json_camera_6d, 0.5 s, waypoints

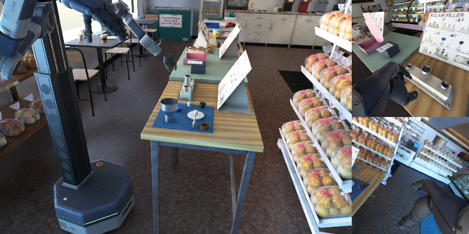R -204 -236 706, 21 78 59, 95 -2 -31, 96, tips 15 -12 123, 21 106 124, 4 106 125, -13 107 122, -28 104 102. L -23 -313 1574, 34 93 13, -68 34 -65, 22, tips 15 -21 124, 15 -72 126, 7 -44 73, -10 -40 66, -21 -39 59. Base. Camera 1460, 2 -88 -48
{"right": {"position": [-0.204, -0.236, 0.706], "rotation": [0.225, -0.627, 0.746, 0.951, -0.024, -0.307], "gripper": 0.096, "thumb": [0.015, -0.012, 0.123], "index": [0.021, 0.106, 0.124], "middle": [0.004, 0.106, 0.125], "ring": [-0.013, 0.107, 0.122], "little": [-0.028, 0.104, 0.102]}, "left": {"position": [-0.023, -0.313, 1.574], "rotation": [0.652, -0.127, -0.747, -0.679, 0.339, -0.651], "gripper": 0.022, "thumb": [0.015, -0.021, 0.124], "index": [0.015, -0.072, 0.126], "middle": [0.007, -0.044, 0.073], "ring": [-0.010, -0.040, 0.066], "little": [-0.021, -0.039, 0.059]}, "base": [0.000, 0.000, 0.000]}

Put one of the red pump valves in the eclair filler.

{"right": {"position": [-0.204, -0.237, 0.706], "rotation": [0.225, -0.627, 0.746, 0.951, -0.023, -0.307], "gripper": 0.096, "thumb": [0.015, -0.012, 0.123], "index": [0.021, 0.106, 0.124], "middle": [0.004, 0.106, 0.125], "ring": [-0.013, 0.107, 0.122], "little": [-0.028, 0.104, 0.102]}, "left": {"position": [-0.053, -0.267, 1.525], "rotation": [0.422, 0.062, -0.905, -0.894, 0.195, -0.403], "gripper": 0.024, "thumb": [0.015, -0.019, 0.124], "index": [0.015, -0.074, 0.125], "middle": [0.006, -0.044, 0.074], "ring": [-0.010, -0.040, 0.066], "little": [-0.021, -0.039, 0.059]}, "base": [0.000, 0.000, 0.000]}
